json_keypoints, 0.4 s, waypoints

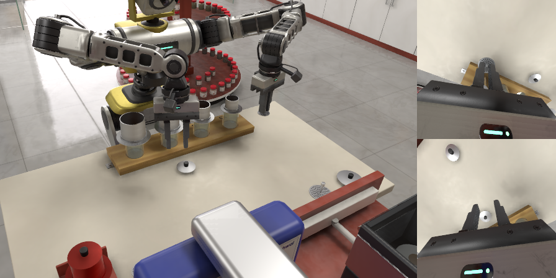R 483 -133 172, 17 -7 -98, -38 -92 0, 33. L 417 209 152, 1 0 -100, 26 -97 0, 10. Base. Camera 1175 -475 737, -69 44 -58, 51 86 4
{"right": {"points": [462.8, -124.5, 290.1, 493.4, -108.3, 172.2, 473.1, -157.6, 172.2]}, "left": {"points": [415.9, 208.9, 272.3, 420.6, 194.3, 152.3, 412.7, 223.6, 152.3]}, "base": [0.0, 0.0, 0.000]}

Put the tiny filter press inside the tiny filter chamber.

{"right": {"points": [555.7, -218.4, 237.4, 599.0, -209.8, 122.7, 575.2, -257.5, 122.5]}, "left": {"points": [318.1, 182.5, 294.6, 320.7, 172.7, 174.6, 315.3, 192.3, 174.6]}}
